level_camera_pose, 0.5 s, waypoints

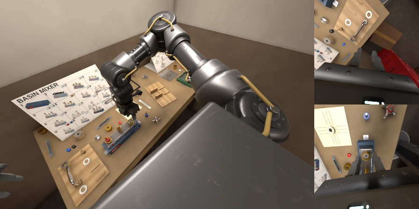R -148 515 313, 0 100 0, 87 0 -48, 35. L -456 411 -2, 0 100 0, -25 0 -97, 31. Base. Camera 644, 0 79 61, 100 0 0
R463629328500600500587500452035 L386603249500600500475500403031 B500500500

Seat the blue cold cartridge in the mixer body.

R481640348500600500576500435035
